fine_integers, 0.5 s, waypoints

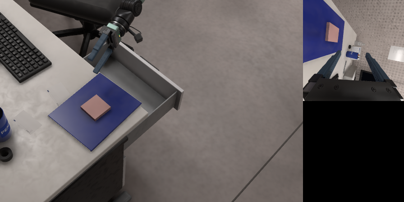R 415 46 857, 93 25 -26, 25 7 97, 80. Camera 928 679 1815, -46 -34 -82, -68 73 8
41464,4625,85738,12361,16177,12381,8000

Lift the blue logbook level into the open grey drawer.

41473,4630,81383,12364,16179,12384,8000
